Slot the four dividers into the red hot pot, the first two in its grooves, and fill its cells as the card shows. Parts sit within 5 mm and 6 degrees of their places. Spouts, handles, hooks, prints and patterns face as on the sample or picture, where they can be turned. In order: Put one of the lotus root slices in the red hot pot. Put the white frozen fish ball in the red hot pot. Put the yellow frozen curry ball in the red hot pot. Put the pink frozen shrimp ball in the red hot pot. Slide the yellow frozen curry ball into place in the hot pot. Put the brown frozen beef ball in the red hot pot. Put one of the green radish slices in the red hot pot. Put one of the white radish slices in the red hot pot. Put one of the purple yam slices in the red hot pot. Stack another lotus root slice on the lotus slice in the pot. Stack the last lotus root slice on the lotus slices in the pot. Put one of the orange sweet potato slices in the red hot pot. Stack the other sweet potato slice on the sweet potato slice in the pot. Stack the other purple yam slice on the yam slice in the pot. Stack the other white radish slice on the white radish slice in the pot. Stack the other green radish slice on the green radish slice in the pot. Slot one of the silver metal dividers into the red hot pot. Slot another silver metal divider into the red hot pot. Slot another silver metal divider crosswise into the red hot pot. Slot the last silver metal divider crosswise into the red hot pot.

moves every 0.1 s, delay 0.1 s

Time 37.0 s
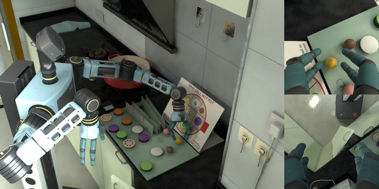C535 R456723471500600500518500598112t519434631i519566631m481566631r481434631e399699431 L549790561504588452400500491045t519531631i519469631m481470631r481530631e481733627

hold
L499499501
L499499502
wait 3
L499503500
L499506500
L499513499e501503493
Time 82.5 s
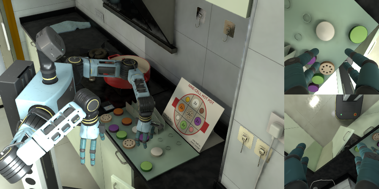C535 R456723471500600500518500598112t519434631i519566631m481566631r481434631e399699431 L504783547499600500459500409057t519537631i519464631m481464631r481536631e483727621

L502519441
L501522451
L501522467
L500519482
hold
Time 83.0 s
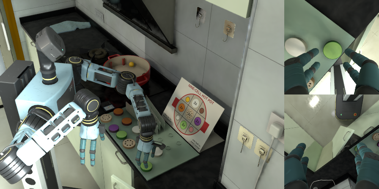C535 R456723471500600500518500598112t519434631i519566631m481566631r481434631e399699431 L505792524499600501458500409057t519537631i519464631m481464631r481536631e481731596

L500506499499501499500
L500501501
hold
hold
hold
hold
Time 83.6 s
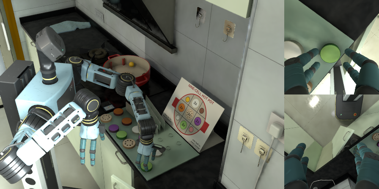C535 R456723471500600500518500598112t519434631i519566631m481566631r481434631e399699431 L506795522500600500457500410057t519537631i519464631m481464631r481536631e480732594

L499500503
hold
L499500503
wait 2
L500505502
L500511503e499502499
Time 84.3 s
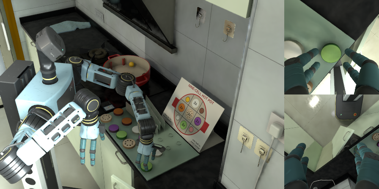C535 R456723471500600500518500598112t519434631i519566631m481566631r481434631e399699431 L506795522500600500457500410057t519537631i519464631m481464631r481536631e480732594

L500516503
L499516503
L499512502
hold
hold
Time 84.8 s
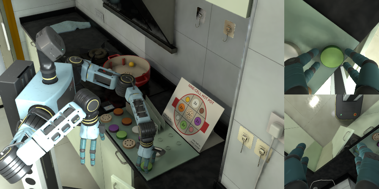C535 R456723471500600500518500598112t519434631i519566631m481566631r481434631e399699431 L506800523500600500457500410057t519537631i519464631m481464631r481536631e480734594

Lt500495500i500505500m500505500r500495500
hold
Lt500495500i500505500m500505500r500495500
Lt500495500i500505500m500505500r500495500
Lt500495500i500505500m500505500r500495500
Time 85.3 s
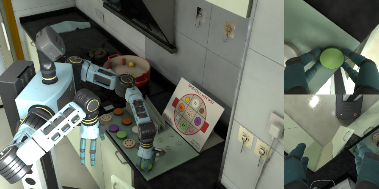C535 R456723471500600500518500598112t519434631i519566631m481566631r481434631e399699431 L506801523500600500457500410048t519532631i519468631m481468631r481532631e480734594

Lt500499500i500505500m500501500r500495500
Lt500498499i500504499m500504499r500496499
Li500503499r500497499
L499498501
L499493501
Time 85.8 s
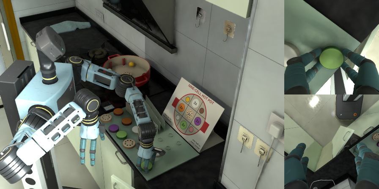C535 R456723471500600500518500598112t519434631i519566631m481566631r481434631e399699431 L506801523500600500457500410044t519530631i519470631m481470631r481530631e480734594

L499486502
L499478505500498500500
L498471511500497500500
L497469526500495500500
L495471542500494500500e510487543
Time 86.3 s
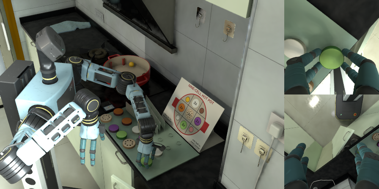C535 R456723471500600500518500598112t519434631i519566631m481566631r481434631e399699431 L506795524500600500459500409044t519530631i519470631m481470631r481530631e481732596

L494477557500493500500e508489557
L493481565500493501500e503489565
L493484569500492501500
L493485569501491501500
L492486569501490501500
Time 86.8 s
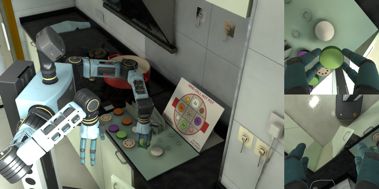C535 R456723471500600500518500598112t519434631i519566631m481566631r481434631e399699431 L504785546501600499468499405044t519530631i519470631m481470631r481530631e483727620

L492487569501490501500
L492487570501490501500
L493487570501490501500
L493487570501489501500
L493486570501489501500e462490552
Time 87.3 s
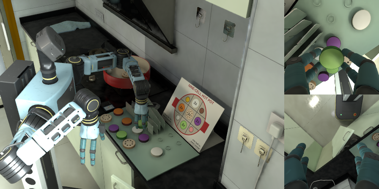C535 R456723471500600500518500598112t519434631i519566631m481566631r481434631e399699431 L500778578501600499483499401044t519530631i519470631m481470631r481530631e474725647

L492486570501489501500e458489548
L492486570501489501500e454488545
L491486569501490501500
L491487569500490500500
L489487569500490500500
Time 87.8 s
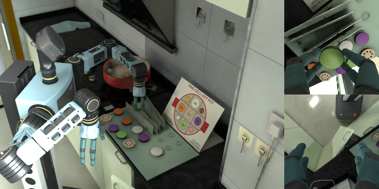C535 R456723471500600500518500598112t519434631i519566631m481566631r481434631e399699431 L497773607500600500499500400044t519530631i519470631m481470631r481530631e456721668

L488487569501490500500
L485486568501489501500
L482486567501488501500
L477487566501486501500
L473488564501484500500
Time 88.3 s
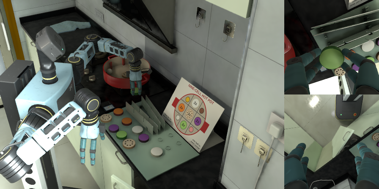C535 R456723471500600500518500598112t519434631i519566631m481566631r481434631e399699431 L491767635500600499515499401044t519530631i519470631m481470631r481530631e431718679

L468490562501485500500e441499504
L464493561501486500500
L462495560501488501500
L461497560501490501500
L461498560501491501500e452502490
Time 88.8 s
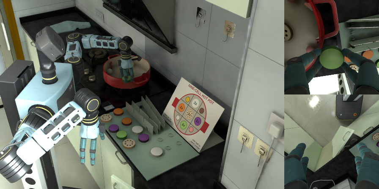C535 R456723471500600500518500598112t519434631i519566631m481566631r481434631e399699431 L478764661500600499535499406044t519530631i519470631m481470631r481530631e406717681

L461500559500492501500
L461504559500491500500
L463511556501491500500
L469521547501492500500
L476529535501493501500
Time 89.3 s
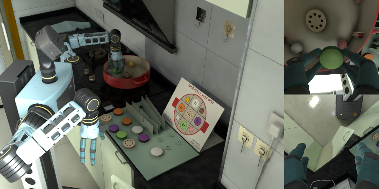C535 R456723471500600500518500598112t519434631i519566631m481566631r481434631e399699431 L463765683501600499545499411044t519530631i519470631m481470631r481530631e387718675

L485530521501495501500
L492524511501496501500
L497514504
hold
hold
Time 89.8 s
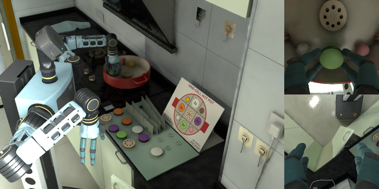C535 R456723471500600500518500598112t519434631i519566631m481566631r481434631e399699431 L457776693499600500552500415044t519530631i519470631m481470631r481530631e383718673

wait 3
L499499499
L499499498e498503499
Le500504500
hold
hold
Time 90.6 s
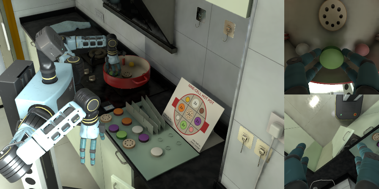C535 R456723471500600500518500598112t519434631i519566631m481566631r481434631e399699431 L457776693500600500552500415044t519530631i519470631m481470631r481530631e383719673

hold
L500505500
L500511500
L500518500
L500521500500500499500
L500519500
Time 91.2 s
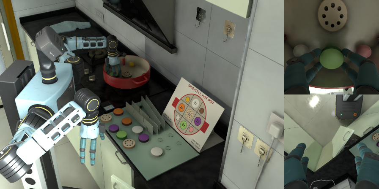C535 R456723471500600500518500598112t519434631i519566631m481566631r481434631e399699431 L457779693499600500552500415044t519530631i519470631m481470631r481530631e384719674

L499515499m500503500
L499509499t500499500i500501500m500501500r500499500
Lt500501500i500499500m500499500r500501500
Lt500504500i500497500m500497500r500504500
Lt500504500i500496500m500496500r500504500
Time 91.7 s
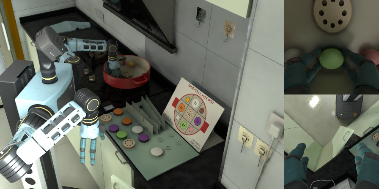C535 R456723471500600500518500598112t519434631i519566631m481566631r481434631e399699431 L457785693500600500552500415045t519531631i519469631m481469631r481530631e384719674

hold
Lt500502500r500503500
Lr500502500
L499498500m500499500
L499493500i500499500
L499485500
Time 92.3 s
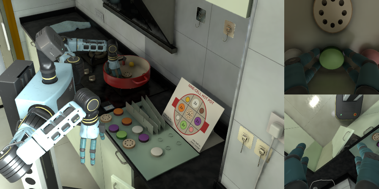C535 R456723471500600500518500598112t519434631i519566631m481566631r481434631e399699431 L457785693500600500552500415053t519535631i519466631m481466631r481535631e384719674

L500472498500501500500e499500500
L502460495500503500500
L508454485500505500500
L514455474500507500500t500503500i500497500m500497500r500503500
L523467459500508500500
